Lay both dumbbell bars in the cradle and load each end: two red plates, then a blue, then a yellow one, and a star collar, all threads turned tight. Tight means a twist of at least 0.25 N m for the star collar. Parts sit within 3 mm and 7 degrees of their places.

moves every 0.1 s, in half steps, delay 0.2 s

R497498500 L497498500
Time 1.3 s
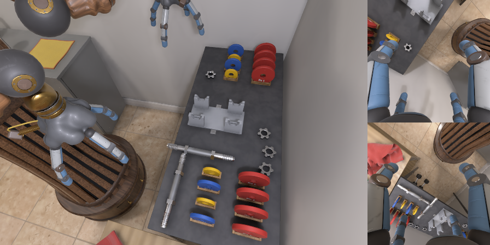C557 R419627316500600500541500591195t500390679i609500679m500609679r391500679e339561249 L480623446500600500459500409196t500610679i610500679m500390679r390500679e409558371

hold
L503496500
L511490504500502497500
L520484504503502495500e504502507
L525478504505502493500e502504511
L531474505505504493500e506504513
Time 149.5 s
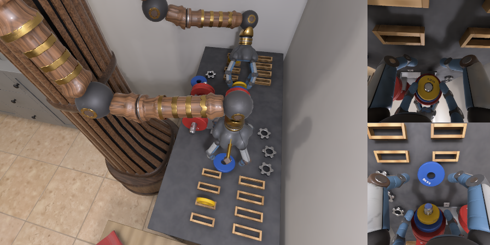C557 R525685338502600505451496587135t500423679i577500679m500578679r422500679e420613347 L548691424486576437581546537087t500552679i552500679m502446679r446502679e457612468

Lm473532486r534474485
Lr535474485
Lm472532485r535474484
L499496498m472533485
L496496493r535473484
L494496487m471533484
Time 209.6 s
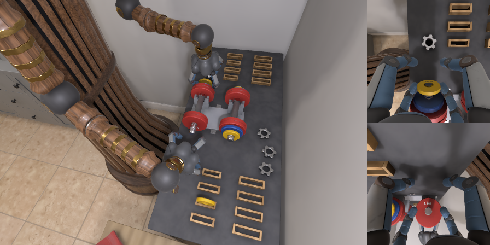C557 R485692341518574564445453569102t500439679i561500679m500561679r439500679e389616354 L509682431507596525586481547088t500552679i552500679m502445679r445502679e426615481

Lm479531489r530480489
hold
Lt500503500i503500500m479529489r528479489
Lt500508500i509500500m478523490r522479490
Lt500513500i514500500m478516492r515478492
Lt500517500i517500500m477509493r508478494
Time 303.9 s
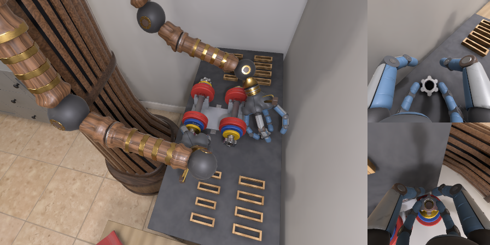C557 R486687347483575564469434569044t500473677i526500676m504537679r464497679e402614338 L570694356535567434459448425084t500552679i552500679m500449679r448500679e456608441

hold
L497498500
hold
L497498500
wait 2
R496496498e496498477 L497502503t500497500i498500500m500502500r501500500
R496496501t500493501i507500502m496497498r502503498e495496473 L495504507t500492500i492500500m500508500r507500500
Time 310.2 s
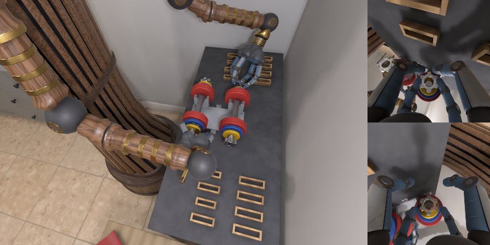C557 R486687347483575564469434569105t500438679i562500679m500562679r438500679e401614335 L548689427454568443558572539040t500526676i526500676m505466678r465506679e484600466

L495492486
L494490478
L494492478498500494500
L493496483497500487500
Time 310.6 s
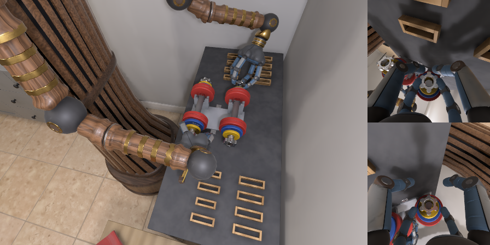C557 R486687347483575564469434569105t500438679i562500679m500562679r438500679e401614335 L548688424454568443558572539040t500526676i526500676m505466678r465506679e483601465

L494498490493500474500
L496498495488500462500
L494498500487500458500
L497498503490500461500
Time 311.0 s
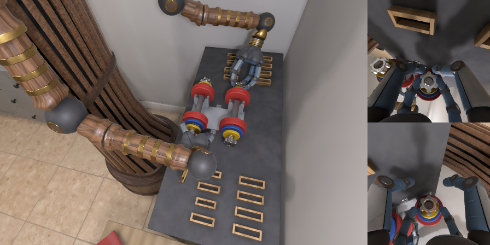C557 R486687347483575564469434569105t500438679i562500679m500562679r438500679e401614335 L548688421463572441568564537040t500526676i526500676m506467678r466506678e475605465

L498498507492500473500
L501498510494500484500
L502498511496500493500
L502498511
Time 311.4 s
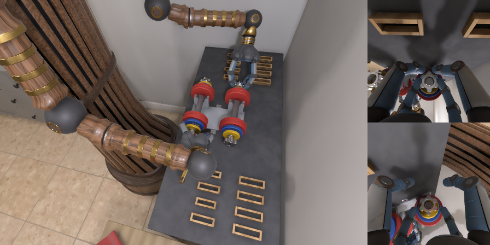C557 R485687347483575564469434569105t500438679i562500679m500562679r438500679e401614335 L548688421481575436581548532040t500526676i526500676m505467678r465507679e460611467

hold
hold
L499496508
hold
Lr509496496
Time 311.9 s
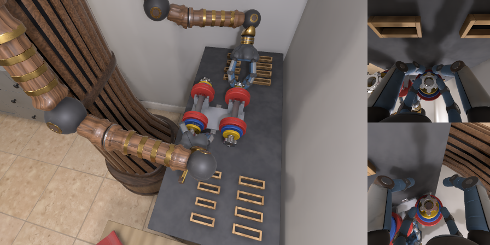C557 R486687346483575564469434569105t500438679i562500679m500562679r438500679e401614335 L548688422482575436582547532042t500526676i526500676m504465679r464505679e459611468

L500496506t500509502i509500502m496501498r501496498
L498496504t500524503i524500504m496485500r486496500
L498496501t500530502i534500503m496475500r476496500
L498496501t500524501i528500501m497474500r475496500
Lt500515499m498481499r482497499
Lm500493499r493498499
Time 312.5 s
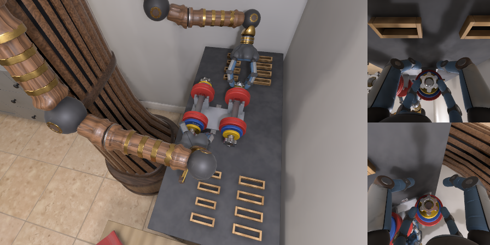C557 R486687347483575564469434569105t500438679i562500679m500562679r438500679e401614335 L548688422482575436582547532074t500547679i545500679m501453679r453503679e459611468

Lt500503500m500499500r499499500
hold
hold
R495498497 L501496510r501500500
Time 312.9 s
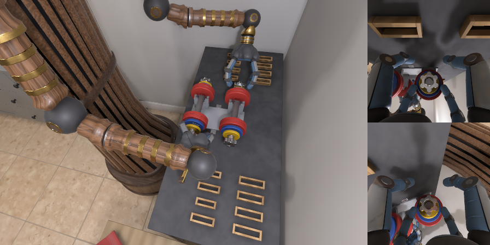C557 R486687347483575564469434569105t500438679i562500679m500562679r438500679e401614335 L548688422482574435582547532105t500562679i562500679m500437679r437500679e459611468

R494494490e493496474 L502492520
R490490480499500493500e480494462 L498476531497498500500
R488486471498500489500e469492461 L490462538494494502500
R486480475501506486500e459492469 L474454531491490505500
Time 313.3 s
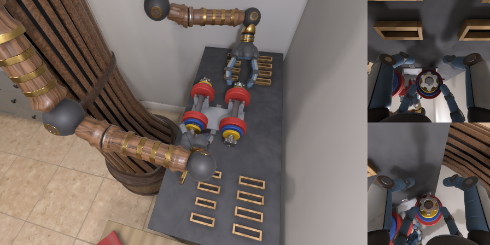C557 R485687345483575564469435569105t500438679i562500679m500562679r438500679e400614333 L549687425482574435582547532104t500562679i562500679m500438679r438500679e459611468

R490476485505512485500e452492476 L462454520488488508500
R492476491507514483500e449490475 L457454514487488509500
R495472497515522484500e442486471 L439458516483484515500
R498466504528536483500e427480466 L411466517477476523500
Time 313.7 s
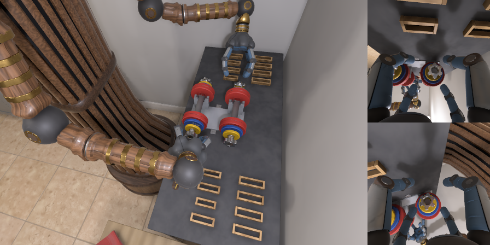C557 R484683340495576565466437570105t500438679i562500679m500562679r438500679e390612326 L543677430485569429577553535104t500562679i562500679m500438679r438500679e452613471

R498462507538546485500e419476465 L388480518474468531500
R496460511543546486500e421472468 L378492519472466535500
R497466508539538490500e440480483 L394500516475472532500
R500476506529528493500e464492505 L427502511481482524500
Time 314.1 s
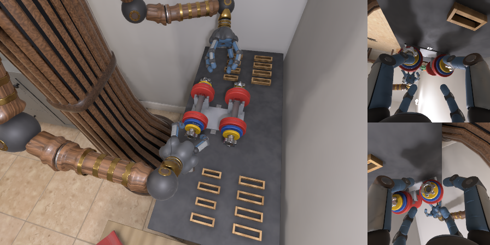C557 R484675342522560577476427564105t500438679i562500679m500562679r438500679e374607319 L524670434489555417559571540104t500562679i562500679m500438679r438500679e433616475

R504488505517516495500 L461502507489490515500
R503496503
L497502503498500504500
hold
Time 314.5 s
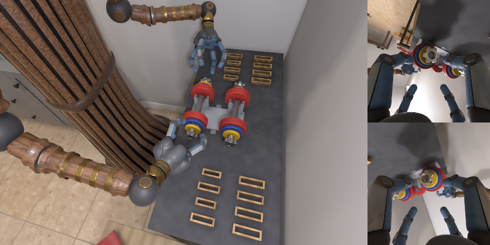C557 R485670343539544581483417553105t500438679i562500679m500562679r438500679e365605318 L510670435493545411542582538104t500562679i562500679m500438679r438500679e417615477

R497498500500500500500
Lt500495501i499500501m500502501r502500501
Lt500473504i492498504m500508504r507499505
Lt500447500i481496510m500519510r519498510
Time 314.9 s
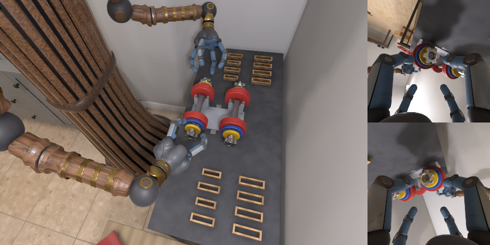C557 R485670343539544581483417553105t500438679i562500679m500562679r438500679e365605319 L510670436492544411541583537103t500561679i562500679m500438679r438500679e417615477

Lt500428487i474495509m499526510r526497509
Lt500435476i476496506m499524506r524498505
Li484498501
Li491499500r509499500
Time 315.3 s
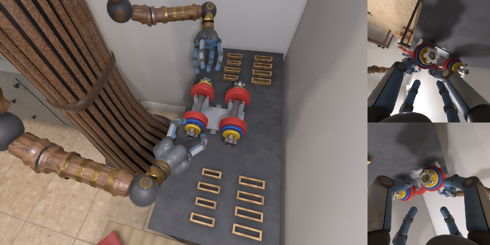C557 R485670343539544581483417553105t500438679i562500679m500562679r438500679e365605319 L510670435492544411541583537025t500499677i545496689m499455690r455497690e417615477

Lt500497498i495500498m500504498r505500499
Lt500505504i489502490m500511490r508501490
Lt500510508i494504470m501508470r507502471
Lt500517512i504505451m501500451r498503451
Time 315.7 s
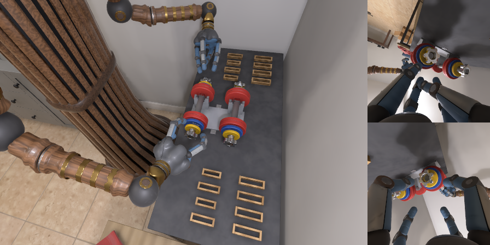C557 R485670343539544581483417553105t500438679i562500679m500562679r438500679e365605319 L510670436492544411541583537000t500474662i531495689m499466689r468497689e417615477

Lt500523515i511503457m501496454r490502457
Lt500526516m501501462
Li507501493m500498482
Lt500504502i504500496m500497494r496500496
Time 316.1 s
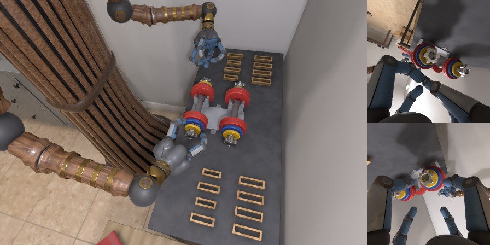C557 R485670343539544581483417553105t500438679i562500679m500562679r438500679e365605319 L510670436492544411541583537004t500491675i529500639m500468643r471500640e417615477

Lt500502501i502500496m500499498r498500496
Rt500505501i499500501m500498501r502500501
Rt500524504i492501504m500493505r507501505
Rt500550501i481503510m499481509r512502510
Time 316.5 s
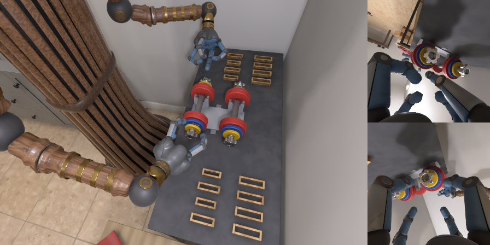C557 R485670343539544581483417553104t500438679i562500679m500562679r438500679e365605319 L510670436492544411541583537015t500500679i534500633m500466632r466500633e417615477

Rt500570489i474504510m499474509r523503509
Rt500565479i476504506m499476505r525503505
Rt500541480i484502501r517502501
Rt500518488r507501500
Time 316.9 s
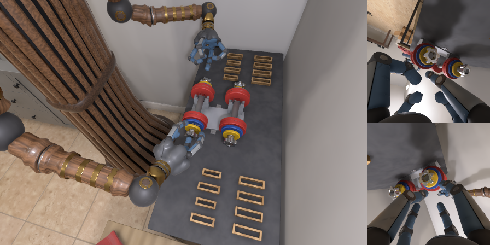C557 R485670343539544581483417553028t500498678i545504690m499545690r451502690e365605319 L510670436492544411541583537015t500500679i534500632m500466632r466500632e417615477

Rt500503497i496500498m500495499r502500499
Rt500494505i493499491m500487490r509499491
Rt500487509i494497472m501493471r508497471
Rt500483511i500496452m501501451r501497451
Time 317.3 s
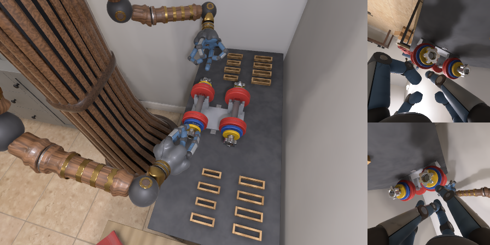C557 R485670343539544581483417553000t500524664i530505687m499530688r467504688e365605319 L510670436492544411541583537015t500500679i534500632m500466632r466500632e417615477

Rt500483511i510496453m501505454r493497457
Rt500478514i511498474m501497465r491499471
Rt500488507m500503485r494499489
Ri504500496m500503494r496500495
